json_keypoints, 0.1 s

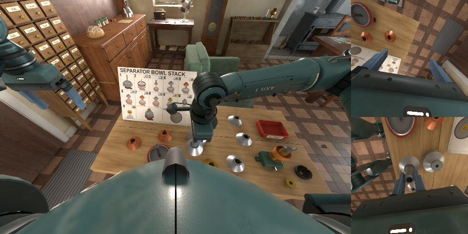R 315 -73 203, 0 -1 -100, 100 2 0, 23. L 368 354 315, 0 0 -100, 0 100 0, 110. Base. Head 0 50. Camera 106 0 571, 64 0 -77, 0 -100 0
{"right": {"points": [315.6, -71.6, 323.3, 294.0, -72.9, 203.3, 336.7, -72.2, 203.2]}, "left": {"points": [368.3, 354.0, 434.9, 368.3, 419.1, 315.0, 368.3, 289.1, 314.9]}, "base": [0.0, 0.0, 0.000], "head": [0.001, 0.874]}

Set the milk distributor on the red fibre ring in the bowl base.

{"right": {"points": [310.6, -17.9, 344.7, 293.7, -16.0, 224.7, 327.4, -19.3, 224.7]}, "left": {"points": [368.1, 354.0, 434.9, 368.2, 419.0, 314.9, 368.2, 289.0, 314.9]}, "base": [-0.3, -0.2, 0.000]}
